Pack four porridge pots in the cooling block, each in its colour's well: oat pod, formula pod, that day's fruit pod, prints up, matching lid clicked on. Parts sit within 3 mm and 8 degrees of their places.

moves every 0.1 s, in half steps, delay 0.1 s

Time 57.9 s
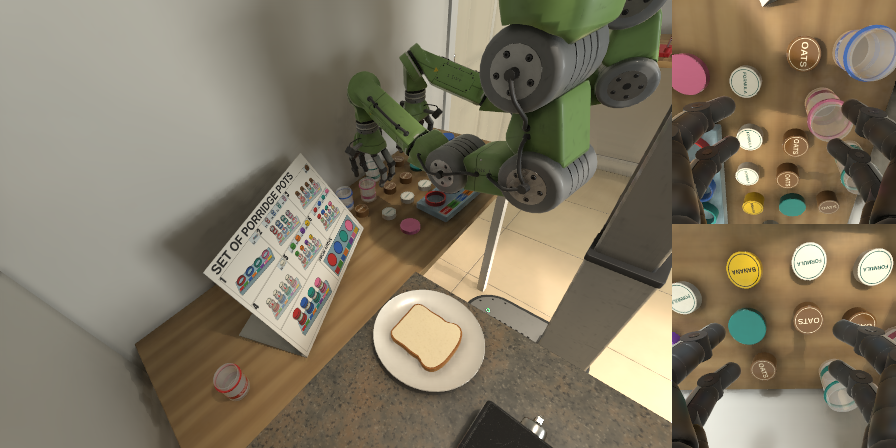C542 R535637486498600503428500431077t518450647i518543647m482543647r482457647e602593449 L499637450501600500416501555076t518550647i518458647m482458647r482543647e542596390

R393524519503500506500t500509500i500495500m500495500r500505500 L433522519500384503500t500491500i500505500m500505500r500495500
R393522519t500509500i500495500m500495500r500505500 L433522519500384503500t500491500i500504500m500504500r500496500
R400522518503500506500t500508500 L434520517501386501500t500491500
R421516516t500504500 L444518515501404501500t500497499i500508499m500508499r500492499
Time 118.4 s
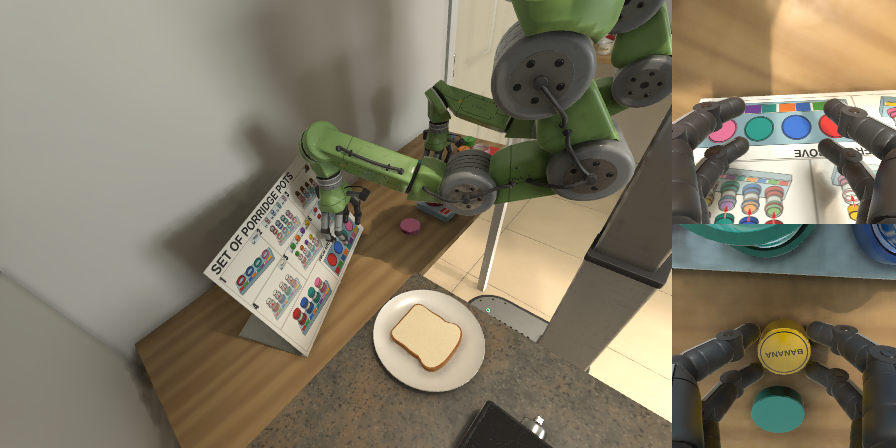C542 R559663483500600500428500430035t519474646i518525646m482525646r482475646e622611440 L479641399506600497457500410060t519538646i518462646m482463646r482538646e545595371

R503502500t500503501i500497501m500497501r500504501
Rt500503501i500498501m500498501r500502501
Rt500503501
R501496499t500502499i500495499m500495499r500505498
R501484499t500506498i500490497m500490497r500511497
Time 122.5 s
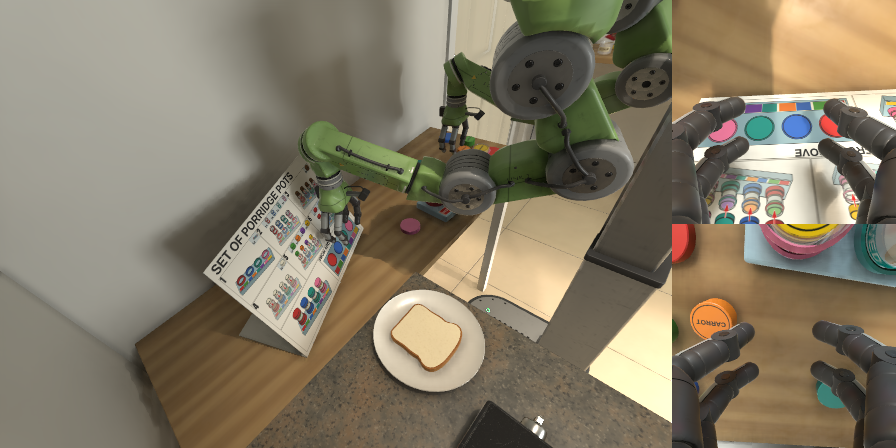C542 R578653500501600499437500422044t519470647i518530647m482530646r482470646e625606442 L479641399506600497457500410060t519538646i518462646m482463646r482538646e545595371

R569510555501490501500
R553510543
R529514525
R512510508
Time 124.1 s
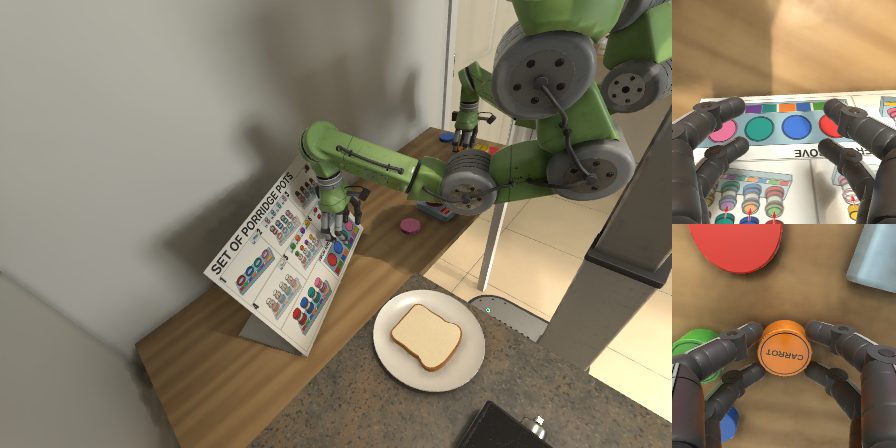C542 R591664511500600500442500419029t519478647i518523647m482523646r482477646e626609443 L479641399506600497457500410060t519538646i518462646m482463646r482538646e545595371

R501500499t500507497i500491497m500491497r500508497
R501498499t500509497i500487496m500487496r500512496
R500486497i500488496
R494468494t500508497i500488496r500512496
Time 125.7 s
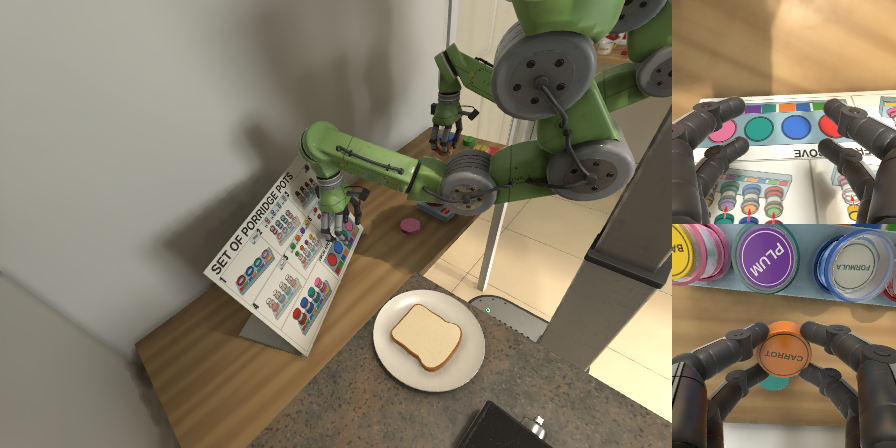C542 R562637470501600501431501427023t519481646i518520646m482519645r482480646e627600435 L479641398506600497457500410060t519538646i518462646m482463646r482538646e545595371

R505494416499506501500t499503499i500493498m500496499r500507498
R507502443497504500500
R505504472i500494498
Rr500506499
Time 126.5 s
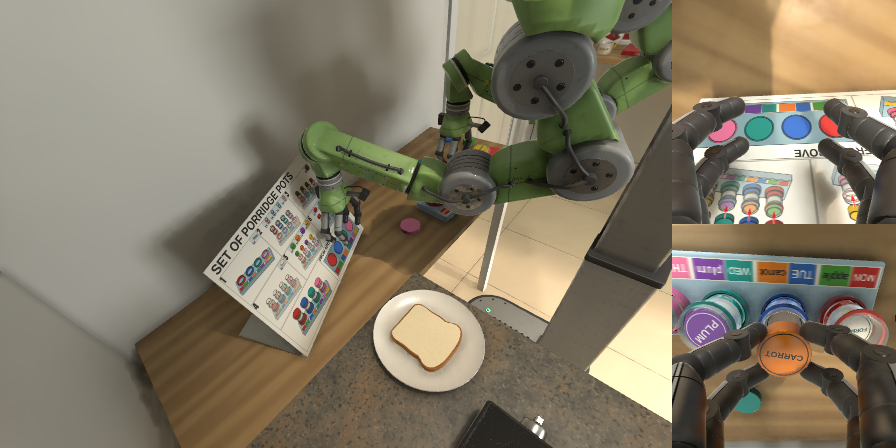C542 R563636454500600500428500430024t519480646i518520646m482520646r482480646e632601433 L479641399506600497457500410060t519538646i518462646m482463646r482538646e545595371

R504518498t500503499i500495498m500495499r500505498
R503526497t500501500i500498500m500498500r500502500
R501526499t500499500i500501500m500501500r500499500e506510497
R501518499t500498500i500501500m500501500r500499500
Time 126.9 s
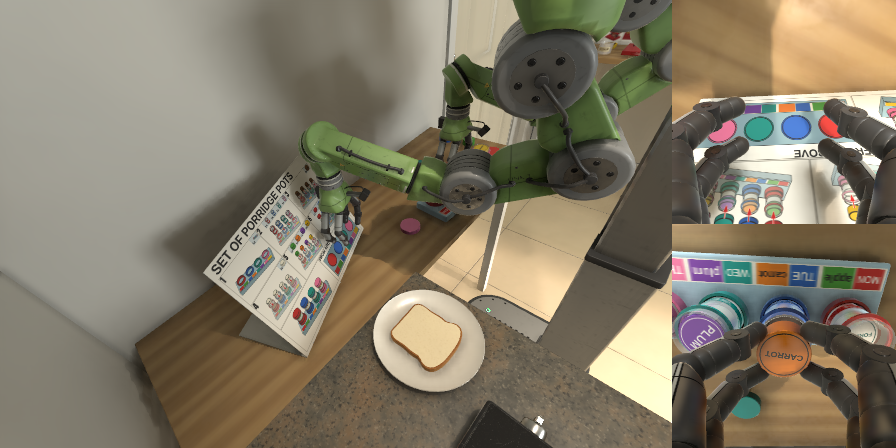C542 R563640454500600500428500430025t519480646i518521646m482521646r482479646e633603433 L479641398506600497457500410060t519538646i518462646m482463646r482538646e545595371

Rt500498500i500502500m500502500r500498500
Rt500498500i500503500m500503500r500497500
R503502500t500494500i500507500m500507500r500494500
Rt499492500i500510500m500509500r500491500
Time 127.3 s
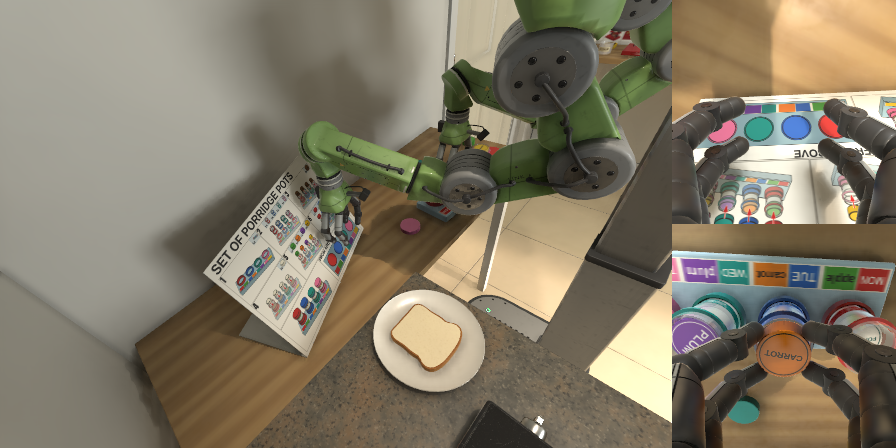C542 R563642454500600500428500430029t519477646i518522646m482523646r482477646e633603433 L479641398506600497457500410060t519538646i518462646m482463646r482538646e545595371

R503498500i500511501m500506500
R503486503t500497500i500509501r500497500
R504474510i500504501
R511468532i500499500
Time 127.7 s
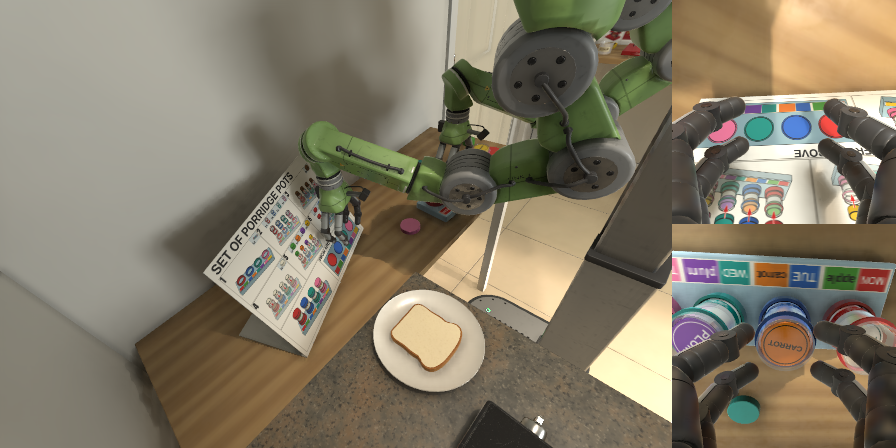C542 R563640455500600500428500430047t518470646i518533646m482530646r482470646e633601433 L479641399506600497457500410060t519538646i518462646m482463646r482538646e545595371

R518472556i500497500
R527488581
R533504598
R539514607
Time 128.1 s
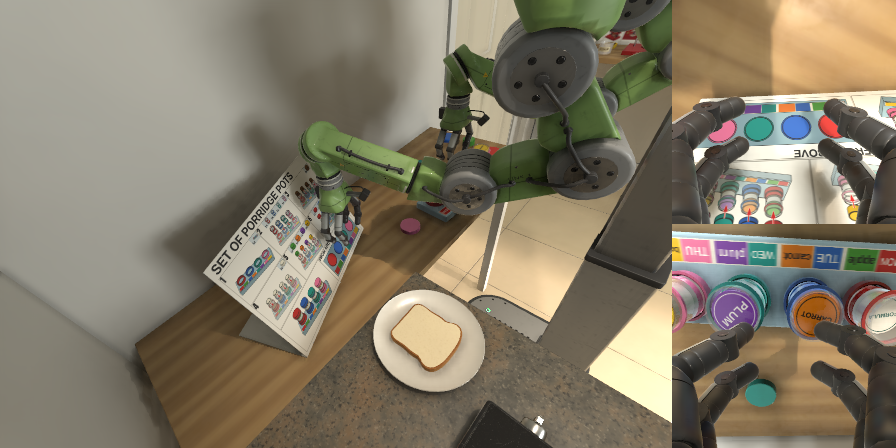C542 R567636468500600499428500430045t519470646i518531647m482530646r482470646e631598434 L479641398506600497457500410060t519538646i518462646m482463646r482538646e545595371

R543522605
R546528602
R549530599
R553532595e488508527
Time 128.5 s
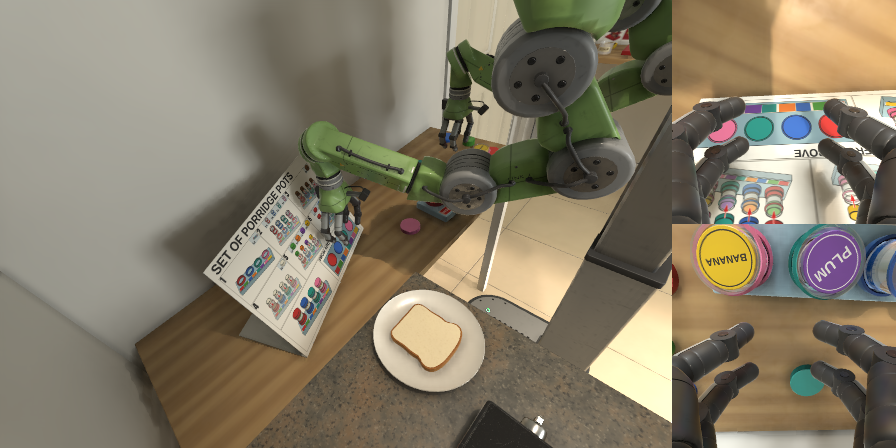C542 R576641490500600499428499430044t519470646i518530647m482530646r482470646e627600438 L479641399506600497457500410060t519538646i518462646m482463646r482538646e545595371

R556536592e488506530
R557538591
R559538589
R561538586
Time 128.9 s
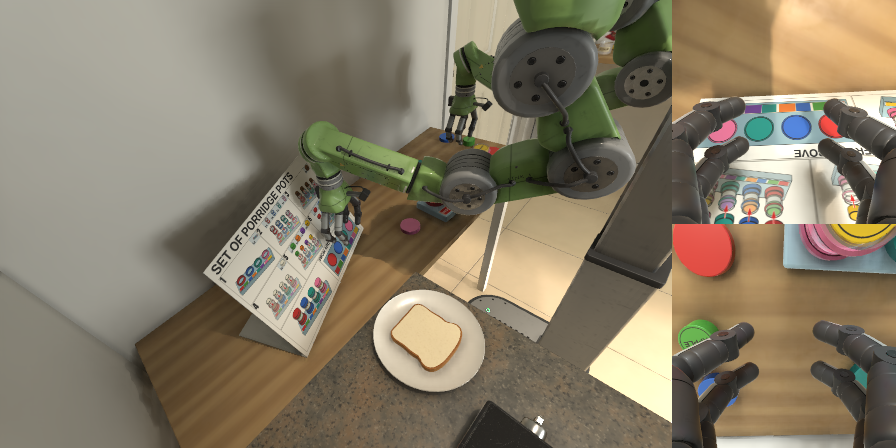C542 R587649510500600499428499430044t519470646i518530647m482530646r482470646e625601446 L479641398506600497457500410060t519538646i518462646m482463646r482538646e545595371

R563538582
R552530564
R538520542
R520510519
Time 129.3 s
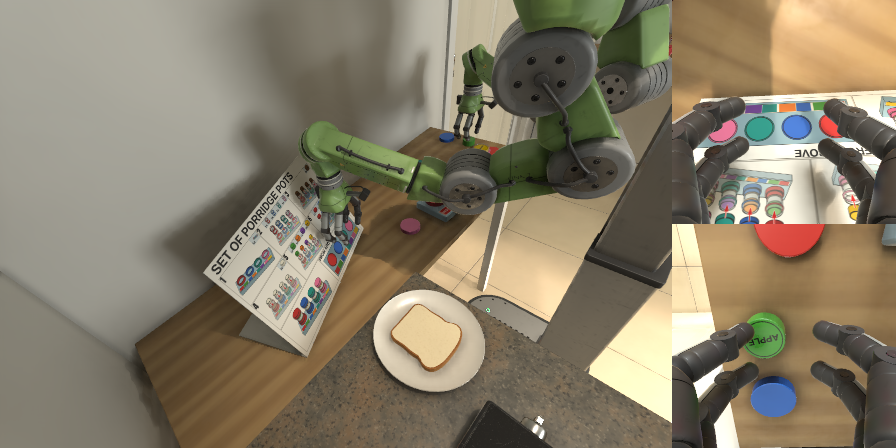C542 R599656525500600499428499430044t519470646i518530647m482530646r482470646e624603454 L479641399506600497457500410060t519538646i518462646m482463646r482538646e545595371

hold
hold
hold
hold
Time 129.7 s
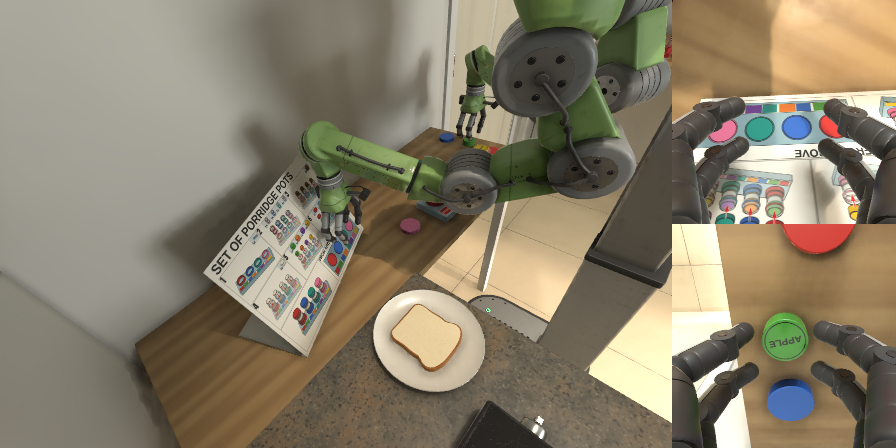C542 R600657527500600500428500430044t519470646i518530647m482530646r482470646e625603454 L479641398506600497457500410060t519538646i518462646m482463646r482538646e545595371

hold
R500500500
R499500499
hold
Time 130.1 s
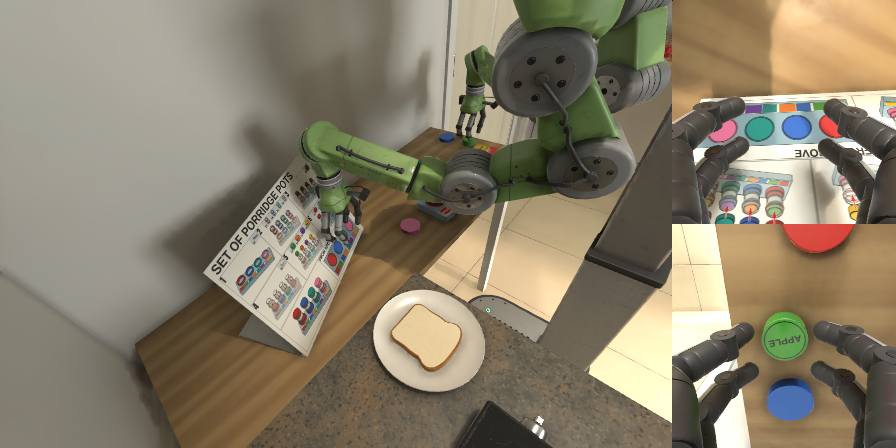C542 R600657527500600500428500430044t519470646i518530647m482530646r482470646e624604454 L479641399506600497457500410060t519538646i518462646m482463646r482538646e545595371

hold
R501498499
hold
R501506499
R501520499
R501528499t500505500i500495500m500495500r500505500
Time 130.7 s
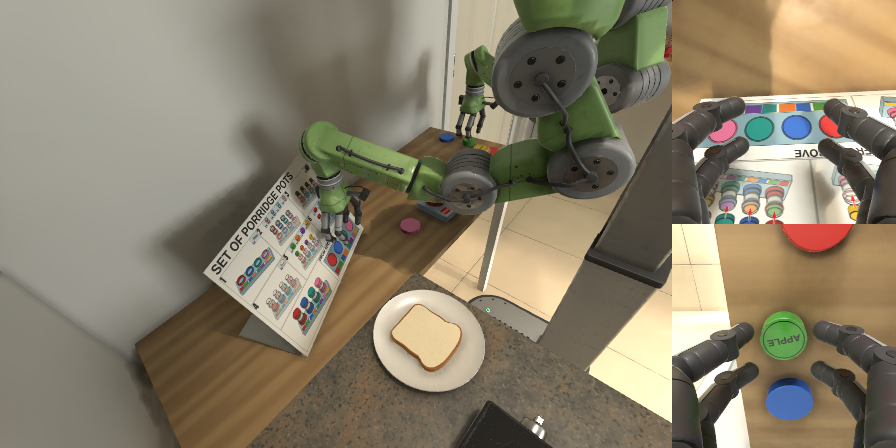C542 R600658527500600500428500430044t519470646i518530647m482530646r482470646e624604454 L479641399506600497457500410060t519538646i518462646m482463646r482538646e545595371

R501526499t500510500i500490500m500490500r500509500
R501516499t500503499i500495499m500495499r500505499
R501508499t500501500i500499500m500500501r500500501
R501504499t500503500i500497500m500497500r500503500
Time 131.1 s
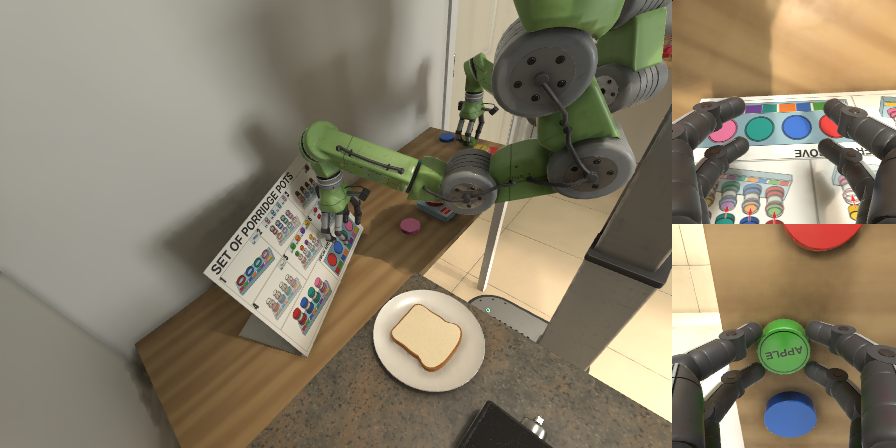C542 R600663527500600500428500430031t519476646i518524646m482523646r482477646e625606454 L479641399506600497457500410060t519538646i518462646m482463646r482538646e545595371

Ri500494499m500495499r500505499
R501500499t500501500i500499500m500498500r500501500
Rt500501500i500499500m500498500r500501500
R500492497t500505498i500493498m500493498r500507498
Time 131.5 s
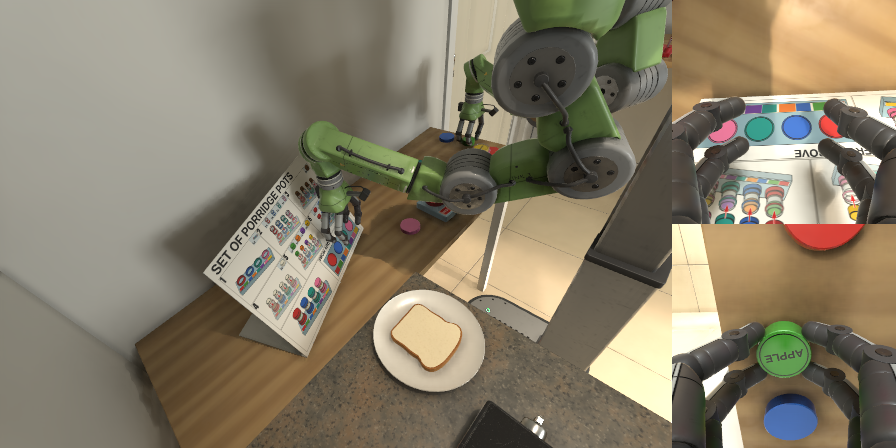C542 R600664527500600500428500430028t519478646i518522646m482522646r482477646e625606454 L479641399506600497457500410060t519538646i518462646m482463646r482538646e545595371

R498478496t500510497i500486496m500486496r500514496
R487460488t500511496i500484494m500484494r500516494
R465444473m500486495r500515495
R445442456i500486495
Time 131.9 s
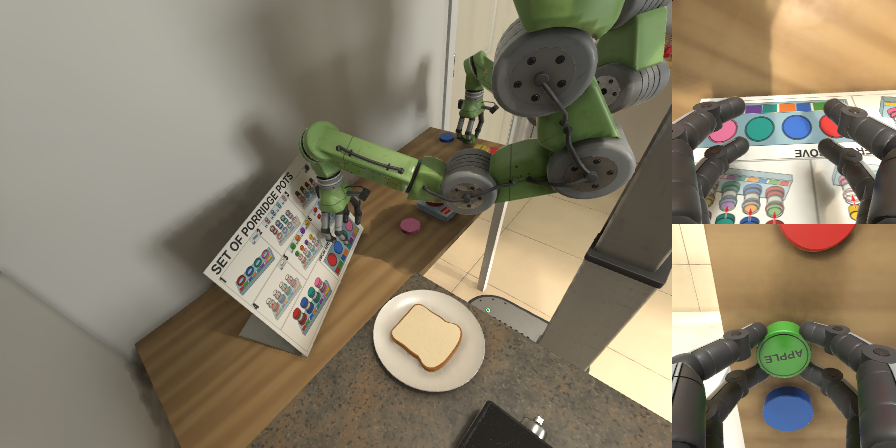C542 R598658525500600500428500430022t519481645i518519646m482519645r482480645e624604452 L479641399506600497457500410060t519538646i518462646m482463646r482538646e545595371

R429446444t499508497m500488496
R424454435
R425460428
R427464422
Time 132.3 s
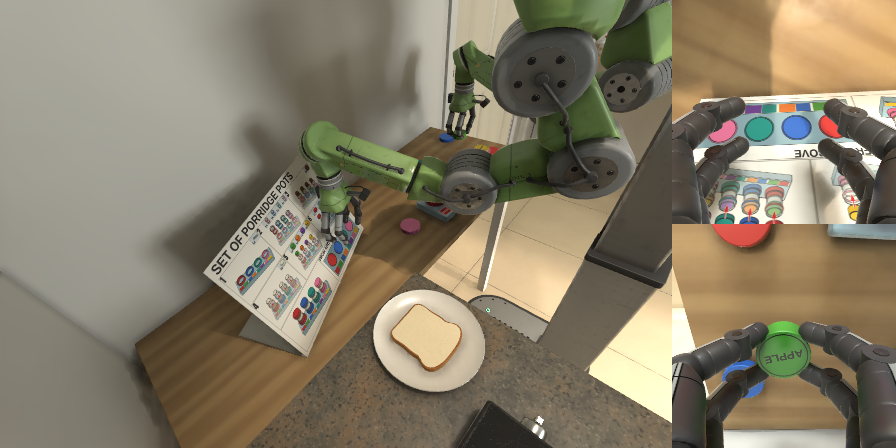C542 R583648513501600501428501430022t519481645i518519645m482519645r482480646e622601448 L479641398506600497457500410060t519538646i518462646m482463646r482538646e545595371

R430468420
R432470415
R436474411
R441476408
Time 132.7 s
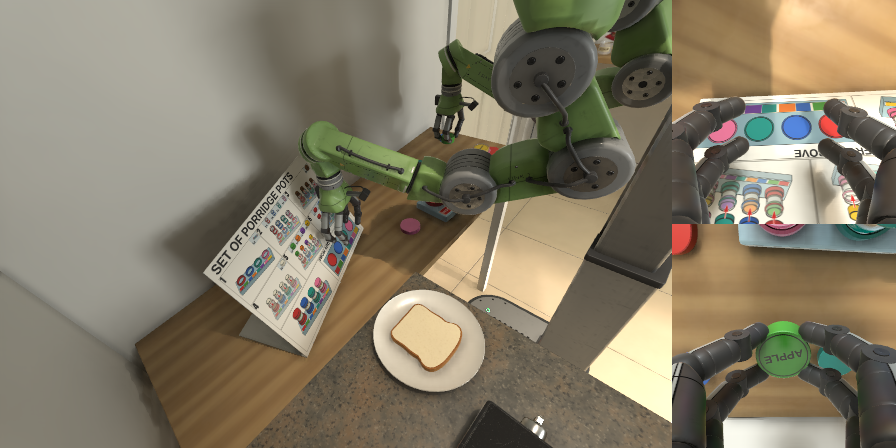C542 R568641496501600501428501430021t519482645i518519645m482518645r482480645e621600443 L479641399506600497457500410060t519538646i518462646m482463646r482538646e545595371

R447478405t500506498i500487496m500490497r500513496
R451480401
R455482399
R461486396
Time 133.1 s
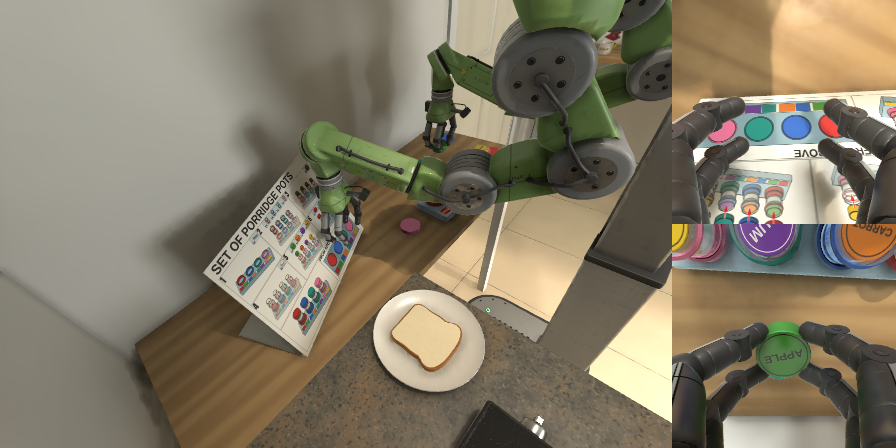C542 R557637476500600501428501430022t519481645i518519646m482519645r482480646e621599439 L479641398506600497457500410060t519538646i518462646m482463646r482538646e545595371

R466488393i500488496
R471490392i500489496m500490497
R475496393
R484504407e498504487
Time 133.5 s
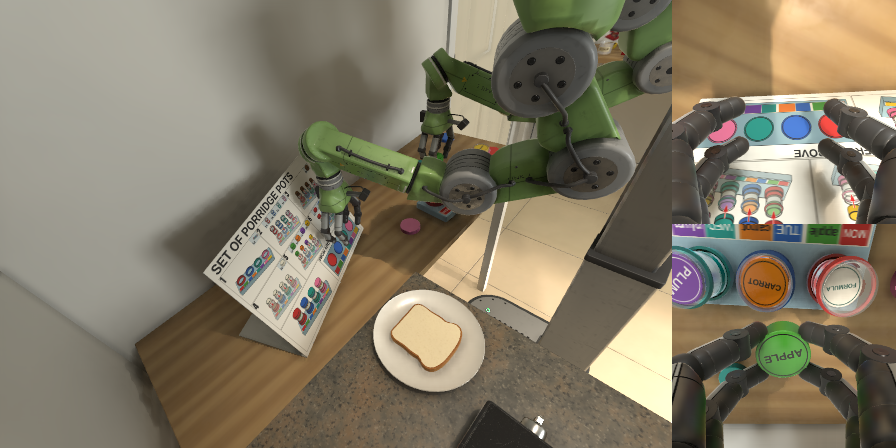C542 R550634454500600501428501430023t519480645i518519646m482519646r482480646e620599436 L479641398506600497457500410060t519538646i518462646m482463646r482538646e545595371

R490510432e503502491
R496510460e503502494
R500506483e501504499
hold
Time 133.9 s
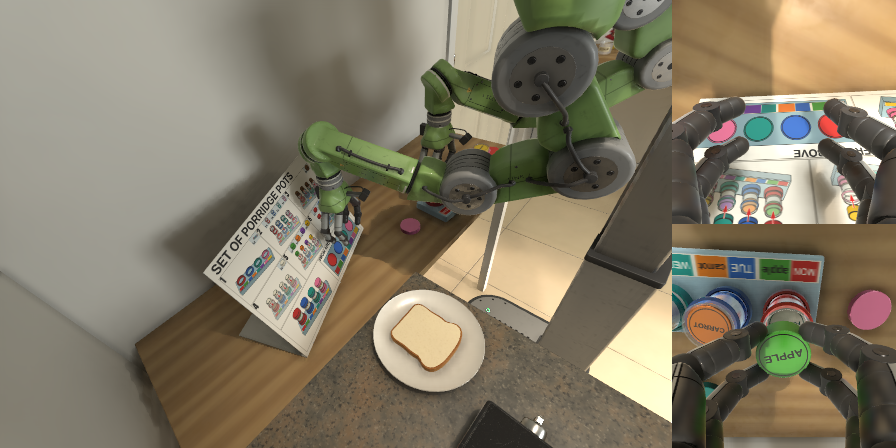C542 R548636442500600501428501430023t519480645i518519646m482519646r482480646e620599434 L479641398506600497457500410060t519538646i518462646m482463646r482538646e545595371

hold
hold
hold
hold
R503498500
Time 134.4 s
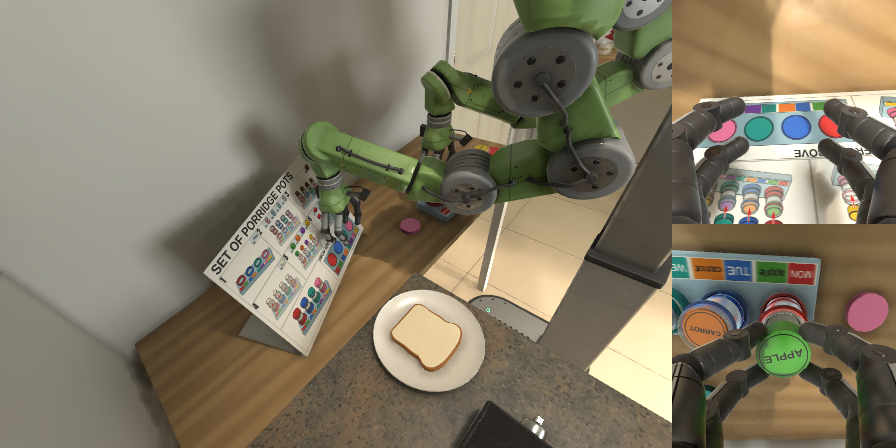C542 R548636441500600500428500430023t519480645i518519646m482519646r482480646e620599434 L479641398506600497457500410060t519538646i518462646m482463646r482538646e545595371

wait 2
R504500498
hold
R503500500
R503508500
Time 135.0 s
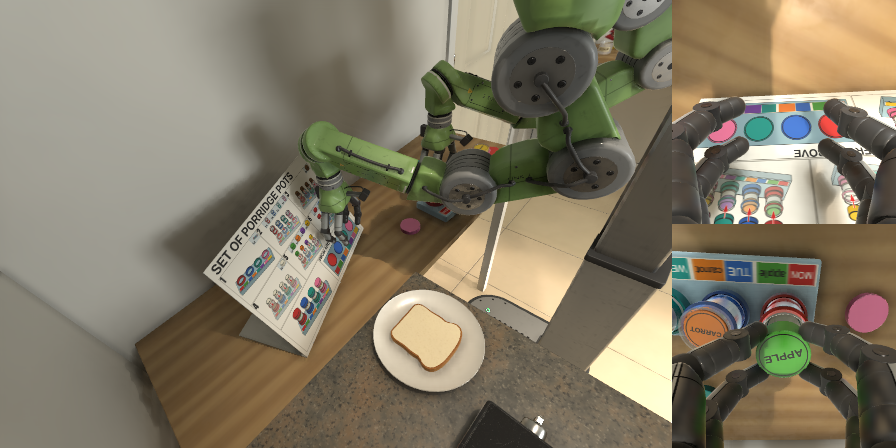C542 R548636441500600500428500430023t519480645i518519646m482519646r482480646e620599434 L479641398506600497457500410060t519538646i518462646m482463646r482538646e545595371

R501518499t499505499i501491497m501492497r501510497e506508500
R501524499t500502499i500497499m500497499r500503499e507506498
R503526500t500499500i500501500m500501500r500499500e508506500
R503518500t500499500i500501500m500501500r500499500e506506500
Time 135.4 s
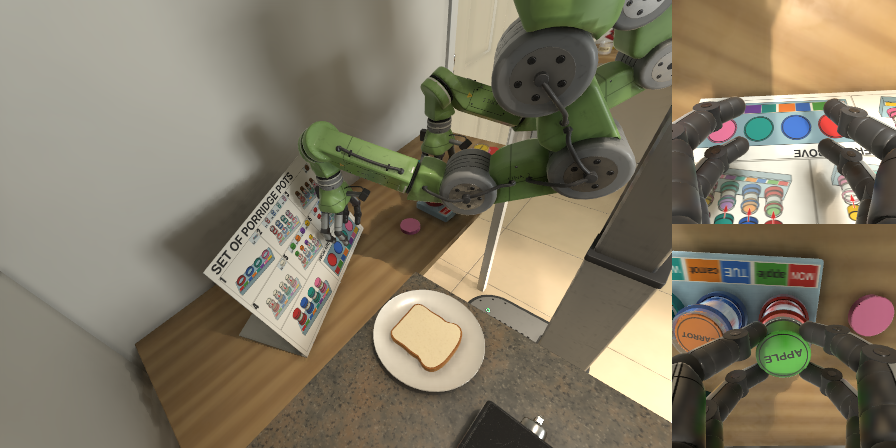C542 R548641441500600500428500430025t519480646i518520646m482520646r482479646e621601434 L479641398506600497457500410060t519538646i518462646m482463646r482538646e545595371

Rt500498500i500502500m500502500r500498500e503502500
Rt500498500i500502500m500503500r500498500
Rt500494500i500507500m500507500r500494500
Rt499492500i500509500m500510500r500492500
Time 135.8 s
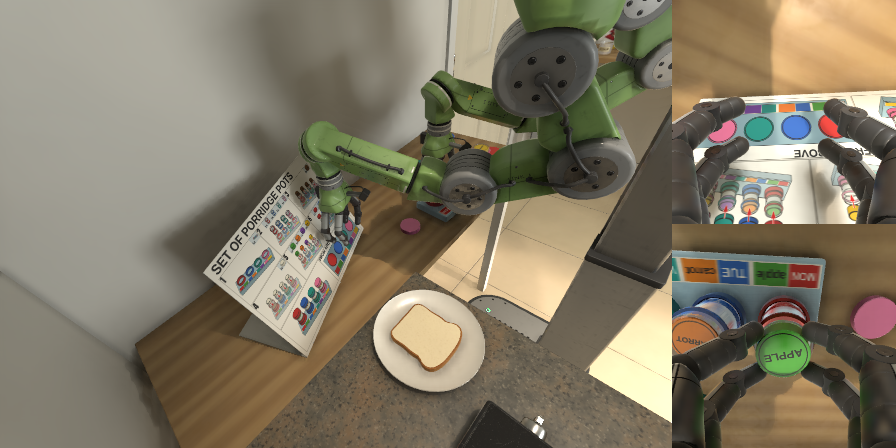C542 R548642441500600500428500430031t519476646i518523646m482523646r482477646e622601434 L479641398506600497457500410060t519538646i518462646m482463646r482538646e545595371

Ri500508501m500511501r500491501
R500486497t499497501i500504501m500504501r500496501
R497472494t500497501i500504501m500503501r500496501
R483464481t500492500i500508500m500506500r500493500
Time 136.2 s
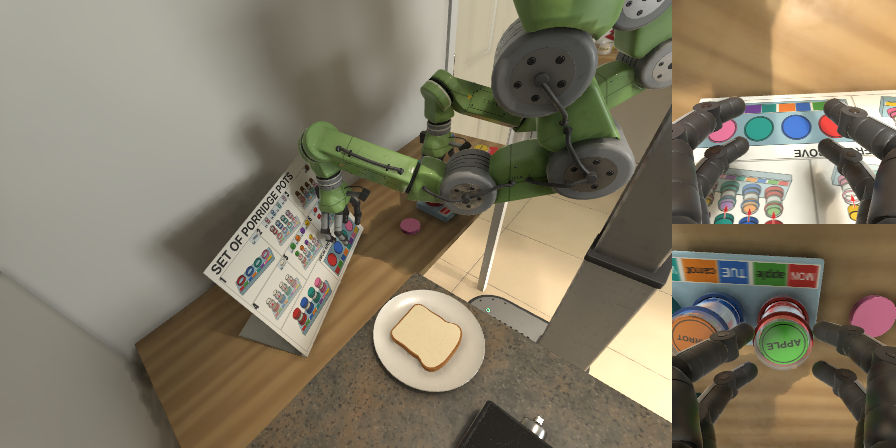C542 R548639441500600500428500430045t518469647i518531647m482531647r482469647e621599434 L479641398506600497457500410060t519538646i518462646m482463646r482538646e545595371

R464468465t500493500
R444486449t500495500m500505500
R429510438i500502500e436498489
R428538437e437512484 Le500498500
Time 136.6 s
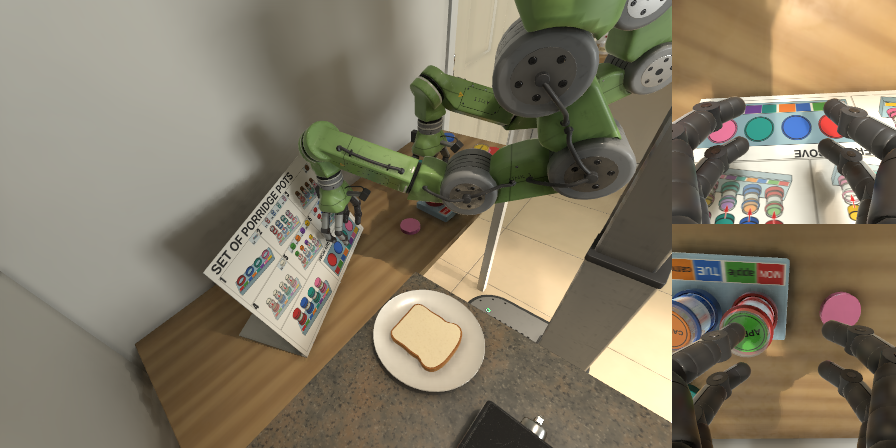C542 R537637431501600501428501430059t519463647i518538647m482537647r482462647e610597433 L479641398506600497457500410060t519538646i518462646m482463646r482538646e545595371

R436558442
R454578456
R471584470
R487576485
